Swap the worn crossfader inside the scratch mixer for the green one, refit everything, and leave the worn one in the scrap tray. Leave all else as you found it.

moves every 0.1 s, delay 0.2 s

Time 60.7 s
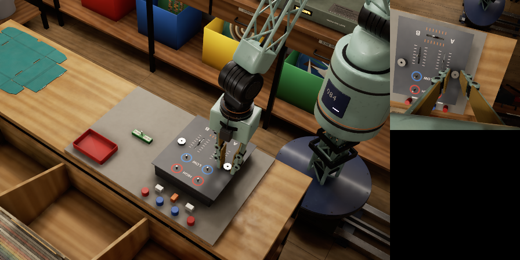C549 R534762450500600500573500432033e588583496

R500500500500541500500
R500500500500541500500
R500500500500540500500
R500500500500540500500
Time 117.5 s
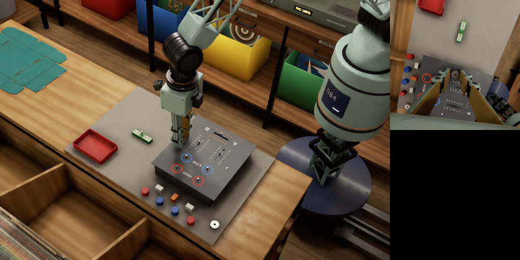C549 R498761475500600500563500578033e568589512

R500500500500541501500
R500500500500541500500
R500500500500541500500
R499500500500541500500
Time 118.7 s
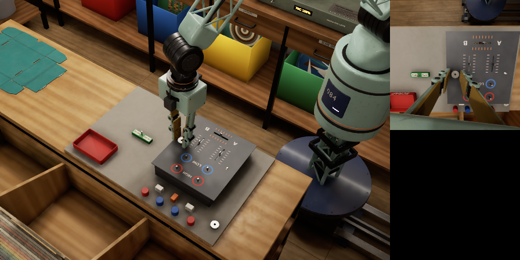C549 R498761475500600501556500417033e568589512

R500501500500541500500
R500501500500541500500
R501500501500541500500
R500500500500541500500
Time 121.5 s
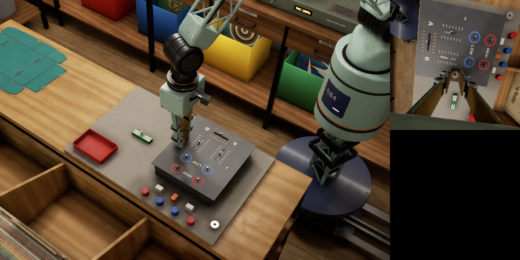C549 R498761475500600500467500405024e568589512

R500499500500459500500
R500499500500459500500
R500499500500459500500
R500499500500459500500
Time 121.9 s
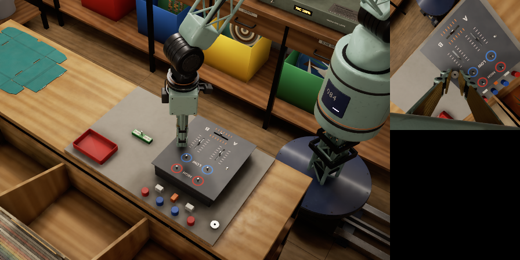C549 R498761475500600500521500402024e568589512

R500498500500459500500
R500498500500459500500
R500498500500459499500
R500498500500459499500
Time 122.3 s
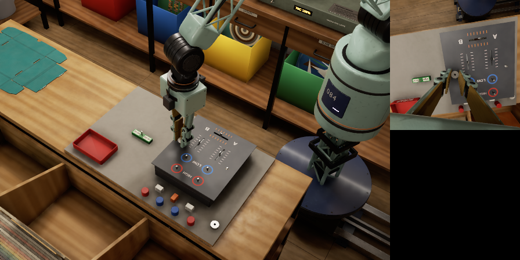C549 R498761475500600500574500433024e569589512

R500498500500459500500
R500498500500459500500
R500498500500459500500
R500498500500459500500
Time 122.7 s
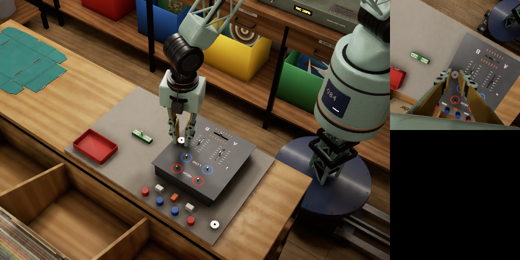C549 R498761475500600500599500489024e568589512

R500498500500458500500
R500498500500459500500
R500499500500459500500
R500500500500459500500
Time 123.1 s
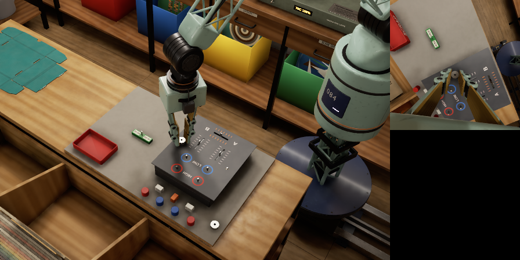C549 R498761475500600500583500556024e569589512

R500500500500459499500
R500500500500459499500
R500500500500459500500
R500499500499459500500
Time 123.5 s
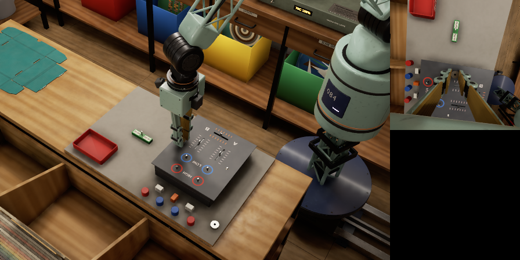C549 R498761475500600501542499591024e569589512

R500499500500459500500
R500500500500461500500
R501500500500475500500
R500500501500491500500
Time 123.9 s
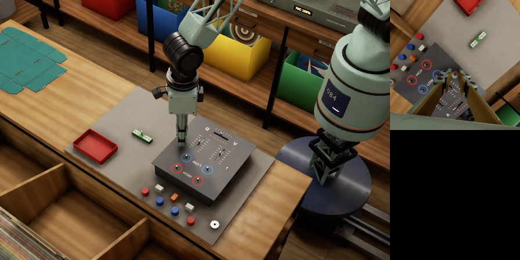C549 R498760474500600500482500598024e569589512

R500500500
R500500500500500500500
R500498500
R498488503
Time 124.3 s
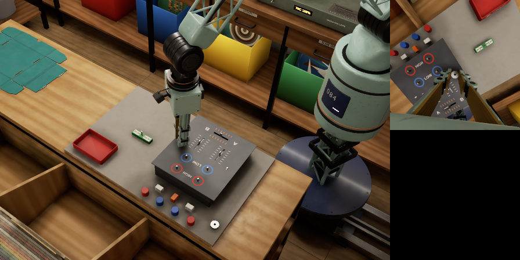C549 R498760475500600500474500597024e569589512

R496477508500501500500
R490478522500504500500
R482489537500506499500
R478503545500507499500
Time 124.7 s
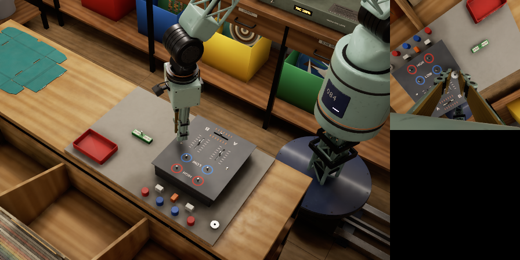C549 R495753481499600500477500597024e571585516

R479513544500507499500
R484529532501506501500
R490542519
R496546508502501502500
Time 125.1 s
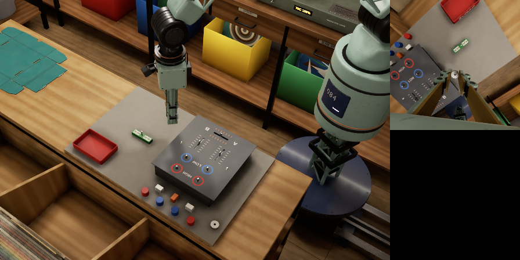C549 R487761498501600499487501599024e563588526

R499540502
R501527499
R501516498500500501500
R501506499
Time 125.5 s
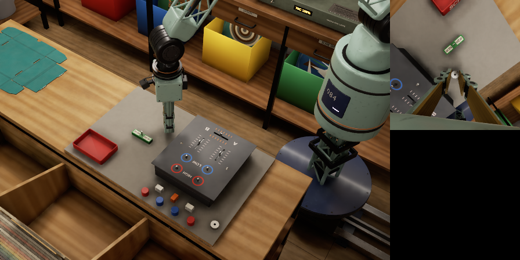C549 R487776499500600501487499599024e555598524

R500503500
hold
hold
R500500500500500500512
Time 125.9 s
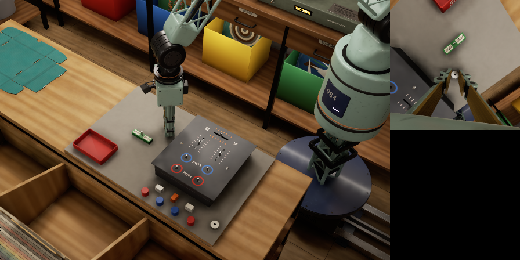C549 R487777499500600500487500599024e554598523

hold
hold
hold
R500499500
R501487501
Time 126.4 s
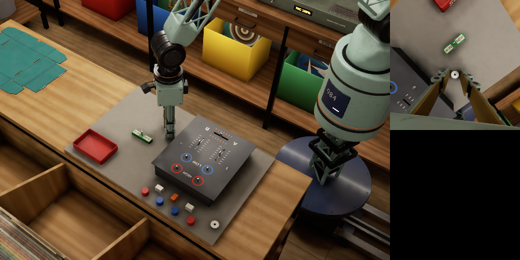C549 R487777499500600500487500599036e554598524

R502473503500501499500
R504468505500509492500
R505474507499519484500
R505484508499524480500
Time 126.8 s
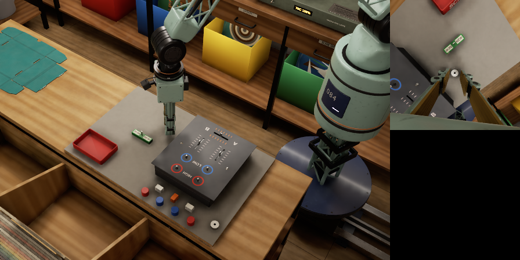C549 R488767500503600500492500600036e558594526

R506488508499525478476
R506491506498525478500
R507492507498525478500
R508491509498525478500
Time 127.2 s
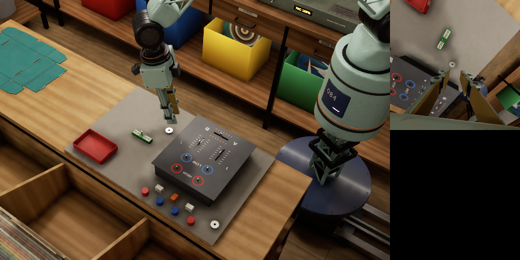C549 R490762502527596494524500597031e549601533

R507494508498525477500
R507495509498525477500
R508495510498525477500
R509496510497525477500
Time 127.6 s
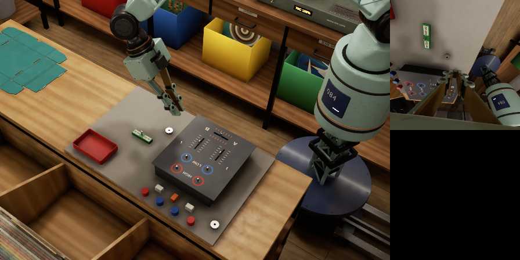C549 R494758506552582475559487580012e538612543

R508497510497525477500
R509498509497525477500
R509498509496525477500
R509499510496525477500
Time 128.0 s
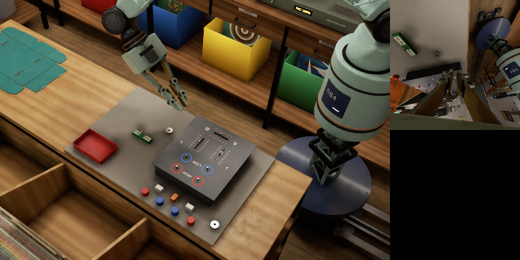C549 R497756510561565455576470558012e531621557

R508500510496525477500
R509501510496525478500
R509501510495525478500
R509502509495525478500
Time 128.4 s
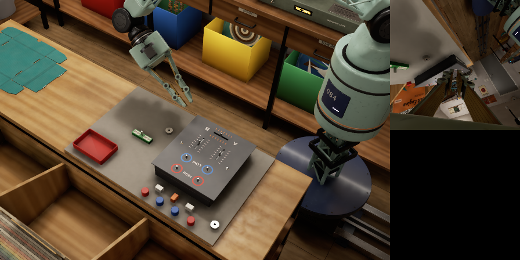C549 R501756514555540427578444528012e527628573

R508504508495524479500
R509504508495524479500
R509504508495525480500
R508505507494525480500
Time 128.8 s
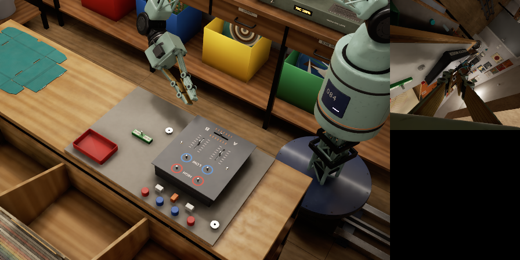C549 R505757517534520408563423507012e526633588

R508506506494525481500
R507507505494524481500
R508507504494524482500
R507508501493525483500
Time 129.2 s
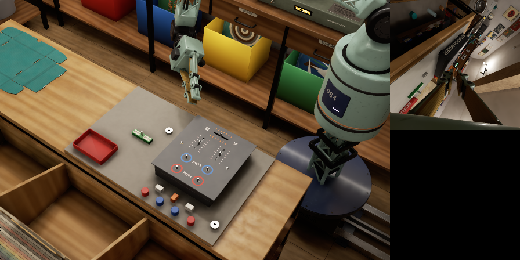C549 R508759519504507400542409496012e526638600

R507508500493526483500
R506511499493526484500
R506512497493525486500
R506515492495519489500
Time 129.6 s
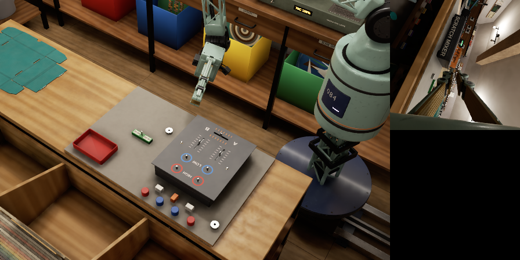C549 R511762520466500406515401495012e523647603

R505517488497512494500
R503512491498505498500
hold
hold
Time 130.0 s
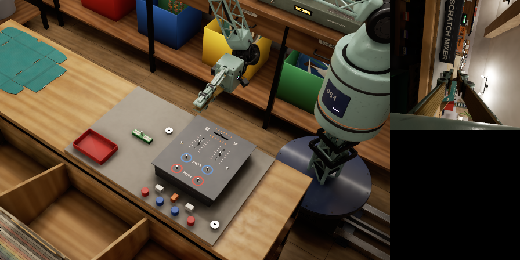C549 R514769516442501418500400499012e516660594

hold
hold
hold
R497501491
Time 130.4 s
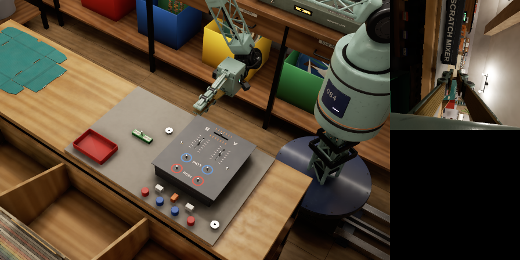C549 R514769516443500418500400500012e516660594

R495501482
R493500478
R492499482
R493498487
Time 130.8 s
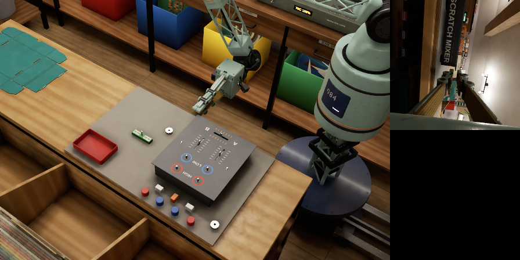C549 R512770511444500417500400500012e515660585

R495495492
R498491498501501502500
R500490499503501504500
R501488500503500505500
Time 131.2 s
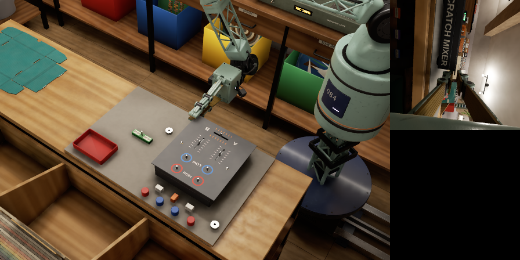C549 R509767507443500418501400499013e515657580

R501487499503500505500
R501487499503500505500
R502489498503500504500
R505494497
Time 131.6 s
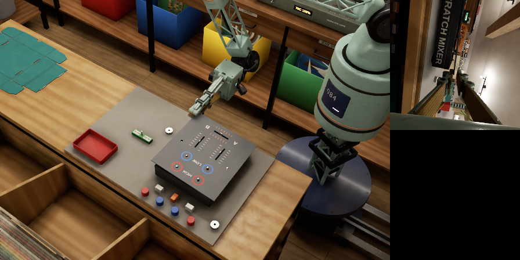C549 R510762506443500418508401493013e517651579

R508499495
R507501495
R504501497499500501488
R502503498
